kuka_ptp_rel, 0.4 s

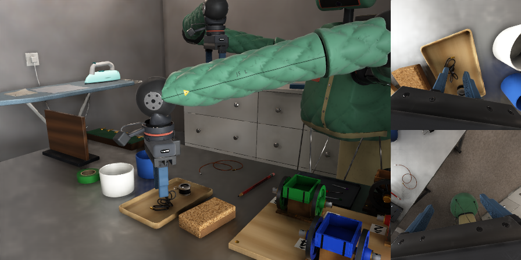R joints 105 29 -84 111 -73 97 -96, 641 17 259, 0 0 -100, 0 -100 0, 110. L joints 108 44 -122 71 109 -76 22, 947 445 47, 0 0 -100, 0 -100 0, 34. Torso joints 538. Camera 1089 1124 381, -30 -91 -28, -95 32 -2

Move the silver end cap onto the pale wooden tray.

R: PTP_REL {A1 0.07, A2 -0.05, A3 0.05, A4 -0.13, A5 0.09, A6 0.09, A7 -0.05}
L: PTP_REL {A1 4.13, A2 -0.19, A3 0.56, A4 -0.65, A5 1.54, A6 -4.55, A7 -0.60}
SET_torso({t1 -1.6})
